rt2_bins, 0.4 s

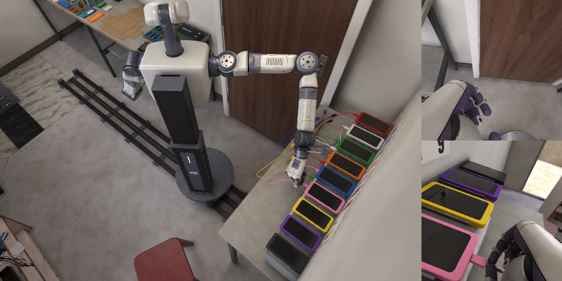R -335 -587 919, -23 -29 -93, -82 58 2, 0, tips 17 38 107, 19 52 109, 7 43 64, -10 40 57, -21 40 52. L 365 63 946, -51 -44 -74, -86 21 47, 14, tips 17 -26 106, 17 -67 108, 7 -43 74, -10 -40 66, -21 -39 60. Base. Camera -869 -352 2104, 53 15 -84, 12 -99 -10

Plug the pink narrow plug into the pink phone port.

0 128 128 128 128 128 128 226 124 97 146 121 161 148 127 128 135 128 128 133 128 127 134 128 128 128 128 128 128 216 128 128 128 128 128 128 128 128 128 128 128 128 128 128 128 128 128 128
